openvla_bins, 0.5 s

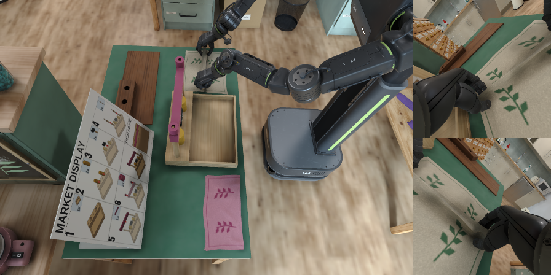R -6 -393 1199, -4 48 88, -100 -4 -3, 16, tips 12 24 104, 20 52 105, 6 53 105, -8 34 56, -18 33 50. L -11 -223 1108, -4 47 88, 100 3 3, 15, tips 12 -25 104, 20 -52 105, 6 -53 105, -8 -34 55, -18 -32 49. Base. Camera 1644, 4 -47 -88

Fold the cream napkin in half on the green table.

133 128 128 128 128 128 0 128 133 128 128 122 128 128 122 128 128 128 128 128 128 128 133 129 128 128 128 128 0 128 123 128 128 134 128 128 133 128 128 128 128 128 128 128 128 128 128
